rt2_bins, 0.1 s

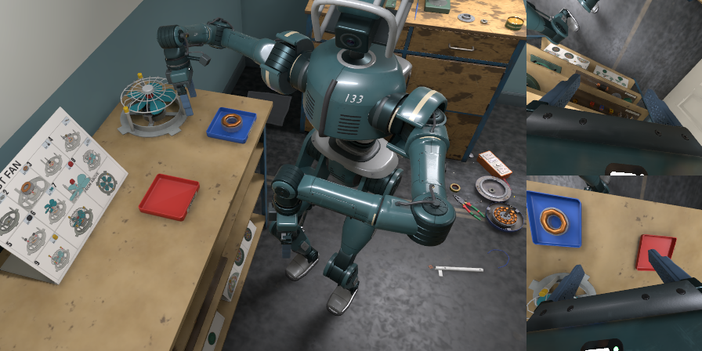R 288 -403 233, 3 23 -97, 71 68 19, 110. L 425 94 146, -1 0 -100, 78 63 -1, 110. Base. Camera 910 463 1065, -49 -45 -75, -66 75 -2

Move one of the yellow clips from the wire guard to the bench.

0 125 115 121 128 128 122 0 128 128 128 128 128 128 0 128 128 128
